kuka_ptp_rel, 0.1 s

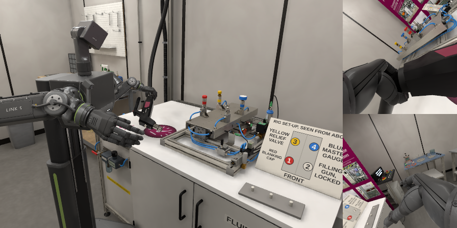R joints 77 113 -64 127 75 -31 103, 454 -407 405, 67 60 -43, 67 -74 0, 81, tips 13 -10 103, 18 89 104, 3 90 105, -11 90 102, -24 88 86. L joints -42 22 86 117 81 -67 -37, 189 614 193, 33 24 -91, -91 -18 -38, 14, tips 10 -13 102, 18 -39 104, 3 -40 106, -10 -50 102, -24 -54 92. Torso joints 779. Base. Camera 690 -956 650, -22 92 -33, 97 23 0

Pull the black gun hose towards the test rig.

R: PTP_REL {A1 -0.01, A2 0.01, A3 -0.02, A4 -0.04, A5 0.05, A6 0.04, A7 -0.06}
L: PTP_REL {A1 -0.01, A2 -0.02, A3 0.01, A4 0.05, A5 -0.01, A6 0.00, A7 0.03}
L: GRIP(0.0)
